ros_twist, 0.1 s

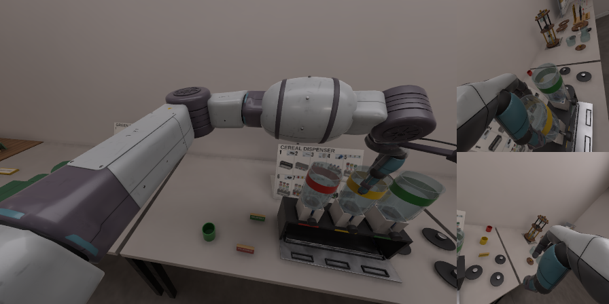R 523 -545 484, 21 -14 -97, 80 -55 25, 30, tips 22 23 153, 22 93 155, 9 54 93. L 670 -231 357, 0 1 -100, -84 54 1, 82, tips 21 -5 153, 30 -107 155, 6 -108 154. Base. Camera 196 35 684, 76 33 -56, 39 -92 0

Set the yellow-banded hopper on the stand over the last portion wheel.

right_twist: {linear: {x: 0.000, y: 0.000, z: 0.000}, angular: {x: 0.00, y: 0.00, z: 0.00}}
right_gripper: {position: 0.030}
right_thumb: {thumb_x: 0.000, thumb_y: 0.000, thumb_z: 0.000}
right_index: {index_x: 0.000, index_y: 0.000, index_z: 0.000}
right_middle: {middle_x: 0.000, middle_y: 0.000, middle_z: 0.000}
left_twist: {linear: {x: 0.000, y: 0.000, z: -0.008}, angular: {x: 0.00, y: 0.00, z: 0.00}}
left_gripper: {position: 0.068}
left_thumb: {thumb_x: 0.000, thumb_y: 0.000, thumb_z: 0.000}
left_index: {index_x: 0.000, index_y: 0.000, index_z: 0.000}
left_middle: {middle_x: 0.000, middle_y: 0.000, middle_z: 0.000}
cmd_vel: {linear: {x: 0.000, y: 0.000}, angular: {z: 0.00}}
